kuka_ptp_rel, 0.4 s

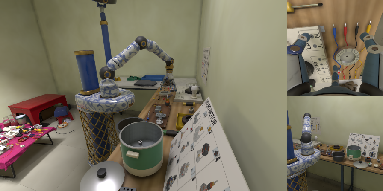R joints -47 48 14 79 -13 56 -94, 370 456 113, 0 -1 -100, -93 36 0, 138, tips 0 -77 147, 67 38 147, -67 39 147. Torso joints 559. Base. Camera 787 -667 467, -50 80 -33, 85 52 -5

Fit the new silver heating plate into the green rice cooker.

PTP_REL {A1 -8.31, A2 8.16, A3 0.98, A4 -9.93, A5 -1.94, A6 1.98, A7 0.37}
GRIP(138.1)
SET_torso({t1 -0.8})
